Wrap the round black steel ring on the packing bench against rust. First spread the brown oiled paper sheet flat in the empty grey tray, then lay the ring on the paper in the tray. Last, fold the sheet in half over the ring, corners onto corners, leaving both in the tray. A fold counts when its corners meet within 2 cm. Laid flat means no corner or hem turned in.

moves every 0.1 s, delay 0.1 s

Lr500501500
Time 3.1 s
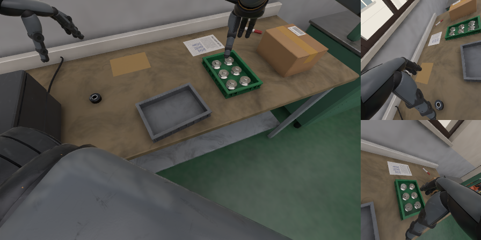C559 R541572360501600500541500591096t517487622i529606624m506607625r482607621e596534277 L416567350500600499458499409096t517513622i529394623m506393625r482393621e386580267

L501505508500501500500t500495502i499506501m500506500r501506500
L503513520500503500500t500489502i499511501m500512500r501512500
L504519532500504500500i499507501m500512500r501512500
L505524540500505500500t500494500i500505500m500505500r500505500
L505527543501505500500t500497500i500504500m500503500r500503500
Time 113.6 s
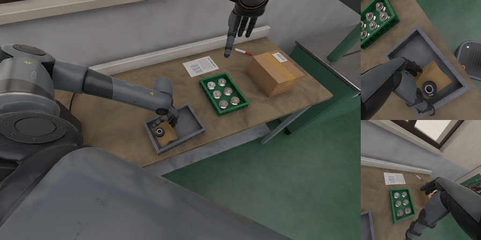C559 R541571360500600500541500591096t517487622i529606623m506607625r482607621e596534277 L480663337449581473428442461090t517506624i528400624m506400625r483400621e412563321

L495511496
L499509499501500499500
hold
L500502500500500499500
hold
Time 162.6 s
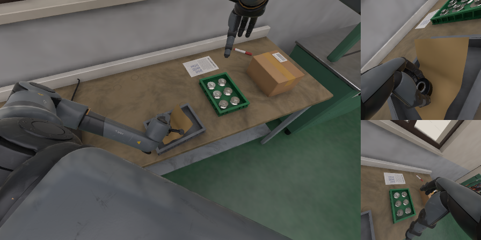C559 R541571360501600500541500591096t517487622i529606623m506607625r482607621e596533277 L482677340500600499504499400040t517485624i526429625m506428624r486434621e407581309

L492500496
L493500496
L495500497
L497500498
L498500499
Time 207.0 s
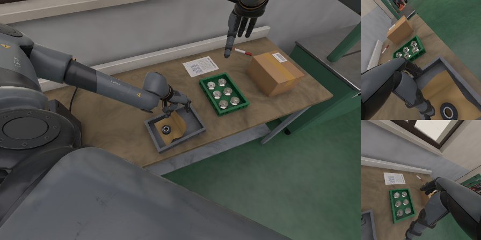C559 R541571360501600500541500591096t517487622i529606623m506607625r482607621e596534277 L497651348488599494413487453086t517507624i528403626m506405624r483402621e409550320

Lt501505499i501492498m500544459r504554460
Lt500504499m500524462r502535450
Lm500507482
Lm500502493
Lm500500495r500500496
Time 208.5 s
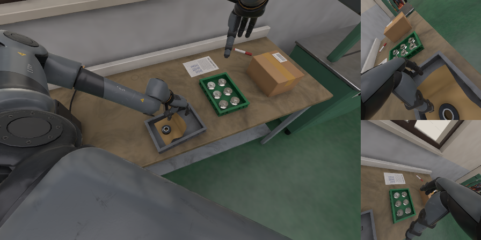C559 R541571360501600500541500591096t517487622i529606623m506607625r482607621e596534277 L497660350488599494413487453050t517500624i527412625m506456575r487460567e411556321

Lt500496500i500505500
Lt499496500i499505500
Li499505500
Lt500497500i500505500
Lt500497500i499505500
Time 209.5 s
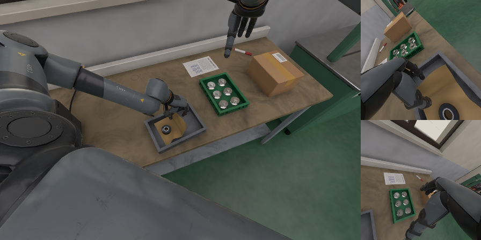C559 R541571360501600500541500591096t517487622i529606623m506607625r482607621e596534277 L497660350488599494413487453031t517490624i526428625m506456575r487460567e411556321

Lt500496500i500505500
Lt500495500i500505500
Lt500495500i500505500
Lt500494500i500505500
Lt500494500i500505500
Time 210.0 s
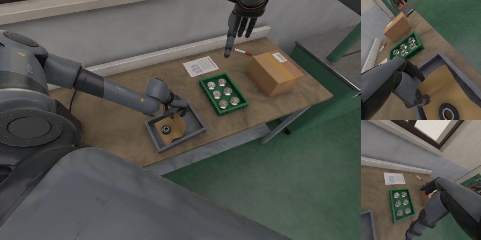C559 R541571360501600500541500591096t517487622i529606623m506607625r482607621e596534277 L497660350488599494413487453020t517483624i525436625m506456575r487460567e411556321

Lt500494500i500505500
Lt500494500i500505500
Lt500494500i500505500
Lt500494500i500506500
Lt500494500i500506500
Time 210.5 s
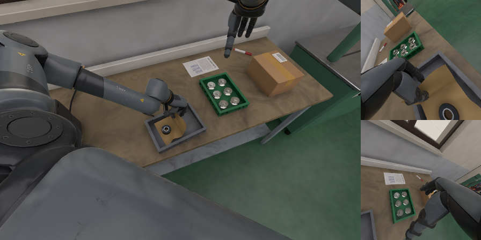C559 R541571360501600500541500591096t517487622i529606623m506607625r482607621e596534277 L497660350488599494413487453007t517474624i524444625m506456575r487460567e411556321

Lt500494500i500505500
Lt500494499
Lt500494500
Lt500495500
Lt500495500i500503499
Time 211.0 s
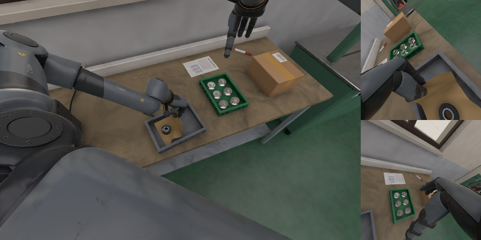C559 R541571360501600500541500591096t517487622i529606623m506607625r482607621e596534277 L497660350488599494413487453000t517465624i524450625m506456575r487460567e411556321

Lt500494500
Lt500493500
Lt501494498i500505498r500500499
Lt502488496i499512495m500500497r500500497
Lt502483494i499516493
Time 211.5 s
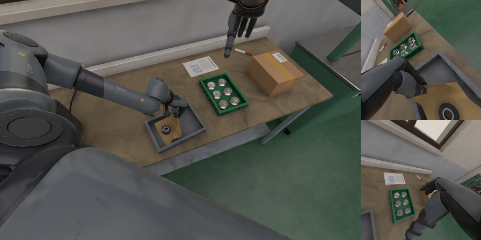C559 R541571360501600500541500591096t517487622i529606623m506607625r482607621e596534277 L497660350488599494413487453000t516464625i524451624m506456575r487460566e411556321

Li499515493m500500497r500500497
Lm500500497r500500497
Lm500500497r500500497
Lm500500497r500500497
Lm500500497r500500497
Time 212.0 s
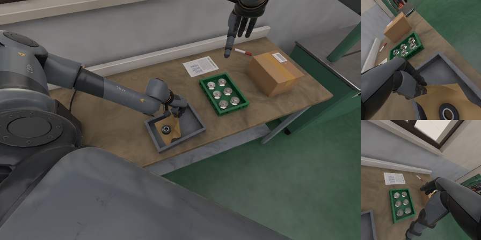C559 R541571360501600500541500591096t517487622i529606623m506607625r482607621e596534277 L497660350488599494413487453000t515464624i524451625m506456570r487459561e411556321

Lm500500497
Lm500500497r500499497e497506497
Lm500500497e492514492
L500500499e490518489
Lm500499498r500499499e493518490
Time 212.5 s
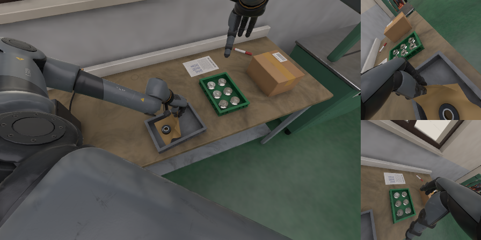C559 R541571360500600500541500591096t517487622i529606623m506607625r482607621e596533277 L497659350488599494413487453000t515463624i524451625m506456565r487459557e410559320

Le493519489
L501500500e494519489
Lr500499500e495521488
L501500500500499500500e495523486
L499500500501495500500e495521486
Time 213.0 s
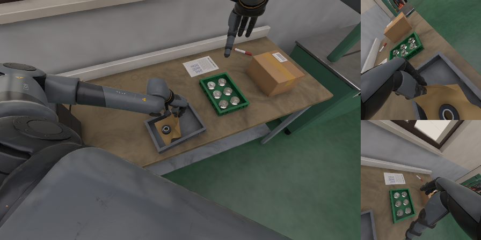C559 R541571360500600500541500591096t517487622i529606623m506607625r482607621e596533277 L497659350488599493413486452000t515463624i524451625m506455563r486457557e406569314

L498499500502490500500
L498499499502485499500
L497500498503483498500
L495501497504483497500
L494500496504484496500
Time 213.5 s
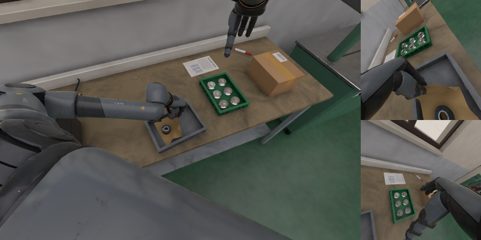C559 R541571360500600500541500591096t517487622i529606623m506607625r482607621e596533277 L496659350491599495427490433000t515463624i524451625m506455563r486457557e403578306

L494500496504487495500
L493501496505489494500
L492502494505490492500
L490503493505491491500
L488503492506492488500
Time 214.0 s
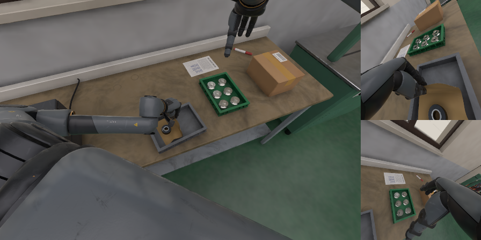C559 R541571360500600500541500591096t517487622i529606623m506607625r482607621e596533277 L492659347504600502444504417000t515463624i524451625m506455563r486457557e398584295

L486504491507494485500
L485506489508496484500
L484508489509498484500
L485510490509499484500
L485512491509500485500
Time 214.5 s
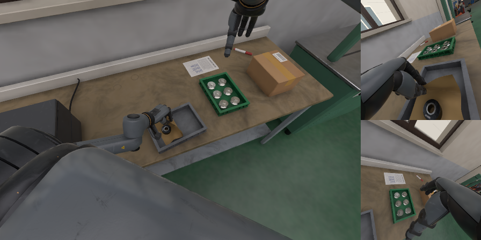C559 R541571360500600500541500591096t517487622i529606623m506607625r482607621e596533277 L485662343530594517457530415000t515463624i524451624m506455563r486457557e393592269

L484513491508500487500
L484512490507500489500
L484509490505500491500
L484506490504500492500
L483504491503500494500
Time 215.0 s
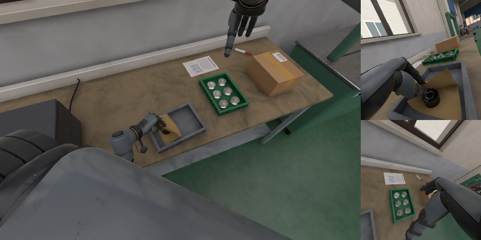C559 R541571360500600500541500591096t517487622i529606623m506607625r482607621e596533277 L476667338548583529465548420000t515463624i524451624m506455563r486457557e411606234

L482503491502500496500
L486502492502500498500
L491501494501500499500
L495500497
hold
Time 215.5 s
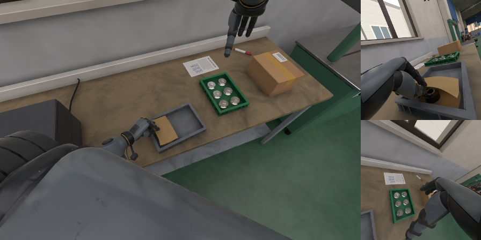C559 R541571360501600500541500591096t517487622i529606623m506607625r482607621e596533277 L469668334553579532468553422000t515463624i524451624m506455563r486457557e416606227

hold
hold
L499500499499499499500
L498500498
L496500498500498498500
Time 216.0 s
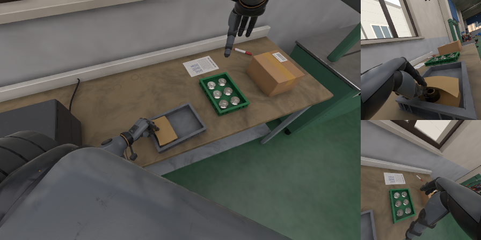C559 R541571360501600500541500591096t517487622i529606623m506607625r482607621e596533277 L469668334553579531469553421000t515463624i524451624m506455563r486457557e416606226

L495500497499498498500
L495500497499498498500
L495500497499498498500
L496501497499498498500
L497500498
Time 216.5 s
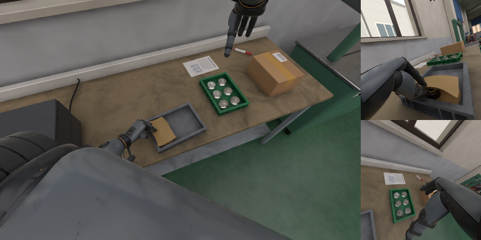C559 R541571360501600500541500591096t517487622i529606623m506607625r482607621e596533277 L466668332555577532474552419000t515463624i524451624m506455563r486457557e417605224

L498500499500499499500
hold
hold
hold
R495514498500495500500t500505501i499495501m500494500r500495500
R489529497500490500500t500511502i499489501m500489500r501489500
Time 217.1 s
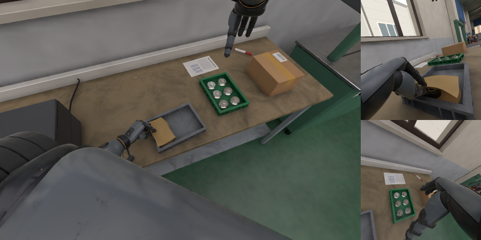C559 R541571360501600500541500591096t517487622i529606623m506607625r482607621e596533277 L465668332555576533476553419000t515463624i524451624m506455563r486457557e418605223

R486540496500487500500t500510501i499488501m500488500r501488500
R484544496500486500500t500512500i499488500m500488500r501489500
R483547495501485501500t500511500i499490500m500488500r501489500
R482549494501484501500t500504500i500498500m500499500r501493500
R483549494500483500500t500515500i499492500m500495500r500495500
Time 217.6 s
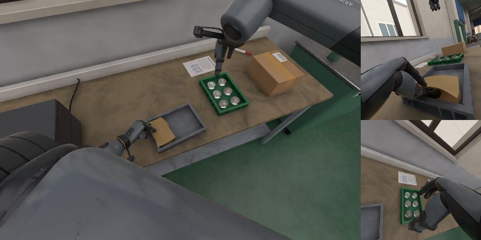C559 R533592358500600501518499598068t517504624i527588625m506589625r484590621e598543277 L465668332555576533476553419000t515463624i524451624m506455563r486457557e418605223

R483548495500484500500t500502500i500499500m500499500r500498500
R483549495501484501500t500510500i500495500m500495500
R482549495501484501500t500496500i500501500m500499500
R483549495500484500500m500499500e494527499
R484549495500484500500e491527500
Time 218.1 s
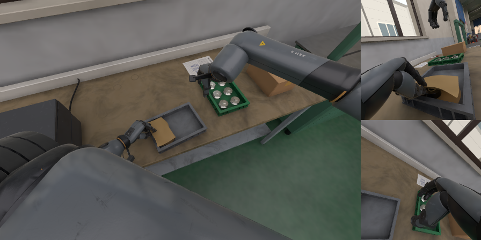C559 R523619356500600501486499599054t517513624i527583625m506585625r484585621e597557277 L465668332555576533476553419000t515463624i524451624m506455563r486457557e418605223

R487550497501487501500e490527499
R491550498501491501500e489526499
R495549499e488524499
R498546499500499500500e488523498
R500539500
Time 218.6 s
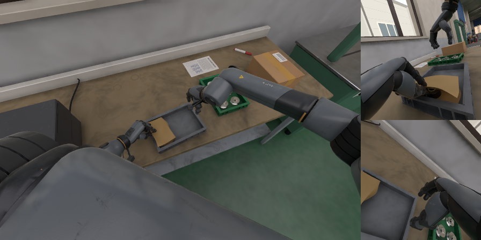C559 R517646354500600501466499594060t517509624i527584625m506585625r484585621e591571277 L465668332555576533476553419000t515463624i524451624m506455563r486457557e418605223

R501530500
R501517500
hold
hold
hold
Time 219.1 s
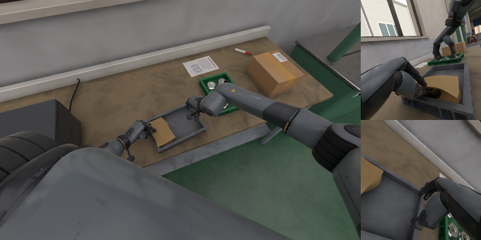C559 R517660354500600501466499594060t517509624i527584625m506585625r484585621e587577276 L465668332555576533476553419000t515463624i524451624m506455563r486457557e418605223

hold
R489500495500499500500
R477500490500497500500
R468500486500496500500
R464500484500496500500
R463501483500496500500
